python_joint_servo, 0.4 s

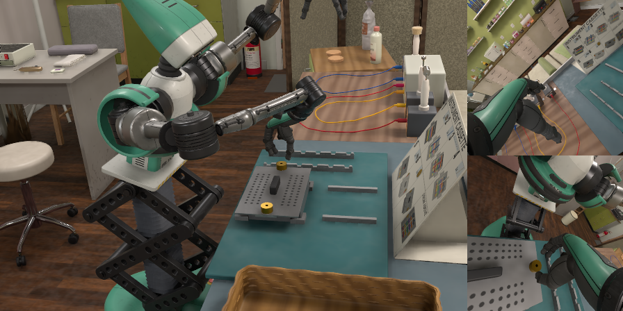R joints 115 31 -92 90 136 -95 -93, 440 -50 104, 1 1 -100, -90 43 0, 40, tips 15 20 124, 24 74 125, 6 74 125, -10 40 66, -22 39 60. L joints 140 55 -67 90 89 -111 35, 480 280 409, 0 0 -100, -100 0 0, 96, tips 15 12 123, 21 -106 124, 4 -106 125, -13 -107 122, -28 -104 102. Torso joints 147. Base. Camera 893 -1366 765, -37 82 -43, 92 38 -8
right.servo_j([2.010, 0.547, -1.614, 1.569, 2.368, -1.664, -1.632])
right.gripper.move(0.040)
right.move_thumb(0.015, 0.020, 0.124)
right.move_index(0.024, 0.074, 0.125)
right.move_middle(0.006, 0.074, 0.125)
right.move_ring(-0.010, 0.040, 0.066)
right.move_little(-0.022, 0.039, 0.060)
left.servo_j([2.441, 0.965, -1.178, 1.578, 1.552, -1.936, 0.607])
left.gripper.move(0.096)
left.move_thumb(0.015, 0.012, 0.123)
left.move_index(0.021, -0.106, 0.124)
left.move_middle(0.004, -0.106, 0.125)
left.move_ring(-0.013, -0.107, 0.122)
left.move_little(-0.028, -0.104, 0.102)
torso.move(0.147)
base.move(0.000, 0.000, 0.000)

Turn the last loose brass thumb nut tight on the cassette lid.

right.servo_j([1.970, 0.541, -1.627, 1.565, 2.335, -1.644, -1.648])
right.gripper.move(0.039)
right.move_thumb(0.015, 0.019, 0.124)
right.move_little(-0.021, 0.039, 0.060)
